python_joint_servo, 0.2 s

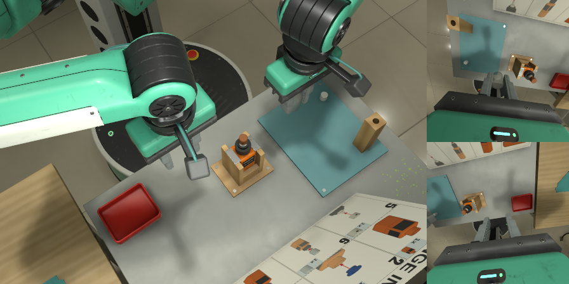R joints 136 64 -122 126 -69 87 -110, 438 -309 229, -1 1 -100, -25 -97 0, 36. L joints 105 6 -97 94 -76 83 -108, 503 -99 174, 0 -1 -100, -25 -97 1, 24. Torso joints 561. Camera 681 -474 856, -31 30 -90, 76 65 -4
right.servo_j([2.367, 1.123, -2.137, 2.195, -1.208, 1.524, -1.919])
right.gripper.move(0.036)
left.servo_j([1.833, 0.102, -1.698, 1.644, -1.318, 1.445, -1.888])
left.gripper.move(0.024)
torso.move(0.561)

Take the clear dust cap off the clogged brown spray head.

right.servo_j([2.307, 0.992, -2.118, 2.183, -1.199, 1.427, -1.830])
left.servo_j([1.806, 0.191, -1.752, 1.700, -1.356, 1.406, -1.928])
left.gripper.move(0.000)
